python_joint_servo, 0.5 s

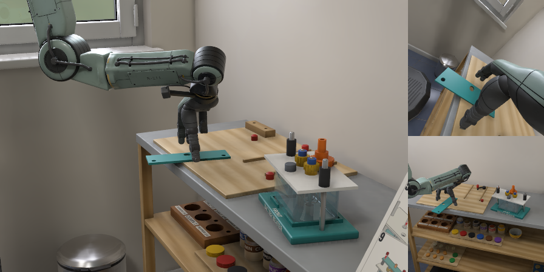R joints 32 4 90 37 -109 -107, 426 -83 45, 0 4 -100, 12 99 4, 115, tips 20 -13 148, 31 125 149, 8 125 150, -13 49 79. Torso joints 828. Camera 3 -1412 477, 31 91 -28, 94 -33 -1
arm.servo_j([0.555, 0.076, 1.573, 0.653, -1.904, -1.865])
arm.gripper.move(0.115)
arm.move_thumb(0.020, -0.013, 0.148)
arm.move_index(0.031, 0.125, 0.149)
arm.move_middle(0.008, 0.125, 0.150)
arm.move_ring(-0.013, 0.049, 0.079)
torso.move(0.828)

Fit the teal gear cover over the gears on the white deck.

arm.servo_j([0.558, 0.028, 1.647, 0.652, -1.915, -1.838])
arm.gripper.move(0.084)
arm.move_thumb(0.020, 0.004, 0.149)
arm.move_index(0.030, 0.105, 0.150)
arm.move_middle(0.008, 0.105, 0.150)
